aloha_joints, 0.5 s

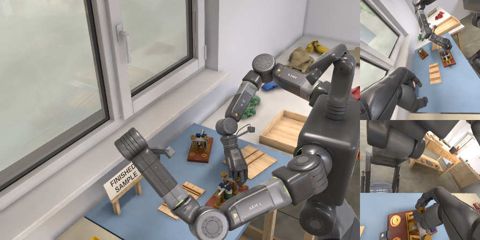R joints 101 17 -123 103 -43 46 98, 296 9 94, 0 -2 -100, -73 68 -1, 9, tips 22 38 121, 23 58 124, 6 65 124, -10 40 61, -21 40 55. L joints 69 53 -22 77 97 -114 -49, 448 378 345, 0 -1 -100, -26 97 -1, 17, tips 15 -24 124, 15 -69 126, 7 -43 74, -10 -40 66, -21 -40 59. Torso joints 366. Base. Camera -117 1156 1167, 43 -72 -54, -87 -49 -4
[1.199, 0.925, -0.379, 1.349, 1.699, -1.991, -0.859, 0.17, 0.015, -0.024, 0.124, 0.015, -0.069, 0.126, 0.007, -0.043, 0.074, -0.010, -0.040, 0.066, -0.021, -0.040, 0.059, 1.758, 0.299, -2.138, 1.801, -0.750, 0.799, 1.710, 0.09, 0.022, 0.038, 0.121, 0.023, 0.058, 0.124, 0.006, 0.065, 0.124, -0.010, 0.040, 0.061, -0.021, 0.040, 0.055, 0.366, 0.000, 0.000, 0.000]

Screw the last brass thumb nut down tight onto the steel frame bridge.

[1.199, 0.922, -0.381, 1.346, 1.696, -1.990, -0.860, 0.18, 0.015, -0.024, 0.124, 0.015, -0.068, 0.126, 0.006, -0.043, 0.073, -0.010, -0.040, 0.065, -0.021, -0.040, 0.059, 1.997, 0.256, -2.434, 2.055, -0.752, 0.140, 2.289, 0.00, 0.017, 0.039, 0.121, 0.023, 0.056, 0.124, 0.006, 0.059, 0.123, -0.009, 0.041, 0.057, -0.021, 0.041, 0.051, 0.366, 0.000, 0.000, 0.000]
